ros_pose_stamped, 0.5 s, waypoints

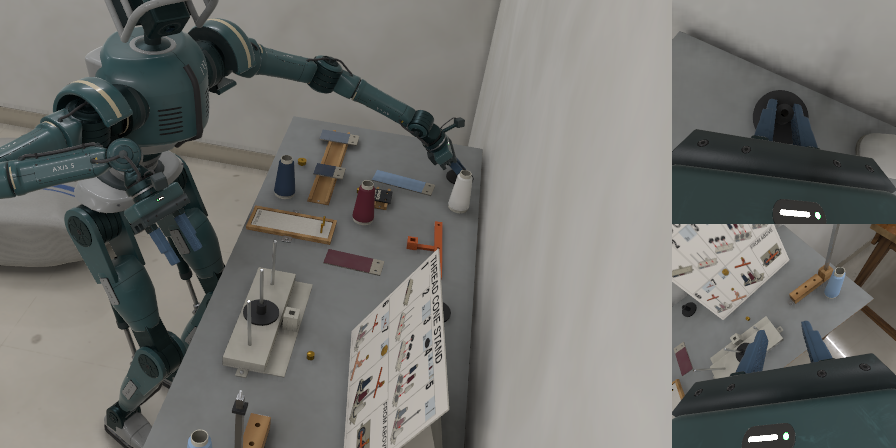R 411 -352 296, 72 -7 -70, -9 -100 0, 48. L 581 666 22, 58 39 -72, 55 -83 0, 21. Base. Camera 1197 -1261 1283, -37 71 -60, 85 52 9
right_pose: {position: {x: 0.4109, y: -0.3522, z: 0.2958}, orientation: {x: 0.920, y: -0.044, z: 0.390, w: 0.018}}
right_gripper: {position: 0.0481}
left_pose: {position: {x: 0.5814, y: 0.6663, z: 0.0224}, orientation: {x: -0.888, y: -0.267, z: -0.359, w: 0.110}}
left_gripper: {position: 0.0214}
base: {forward: 0.0000, left: 0.0000, turn_left: 0.000}

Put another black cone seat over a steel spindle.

left_pose: {position: {x: 0.5804, y: 0.6535, z: 0.0862}, orientation: {x: -0.892, y: -0.251, z: -0.361, w: 0.104}}
left_gripper: {position: 0.0000}
base: {forward: 0.0001, left: 0.0000, turn_left: 0.000}
